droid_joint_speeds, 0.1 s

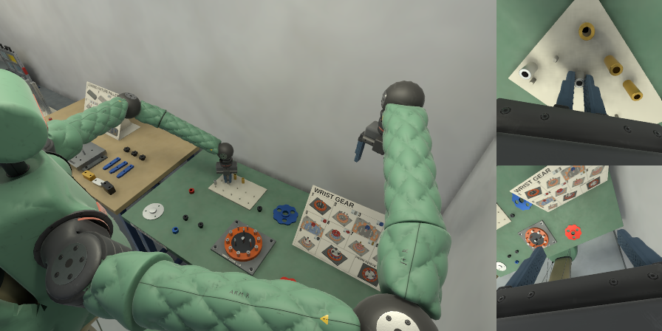R joints 112 63 -97 94 -80 101 -148, 781 -486 609, 0 0 -100, 0 -100 0, 110. L joints 76 40 -110 87 -101 60 -81, 797 242 33, 0 0 -100, 73 -68 0, 15. Torso joints 923. Base. Camera 122 -678 1159, 50 55 -67, 73 -69 -3

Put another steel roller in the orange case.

[0.00, 0.01, 0.00, 0.01, 0.00, 0.00, 0.00, 0.00, 0.10, 0.06, 0.03, 0.13, 0.02, 0.10, 0.04, 1.00, 0.001, 0.000, 0.000, 0.00]
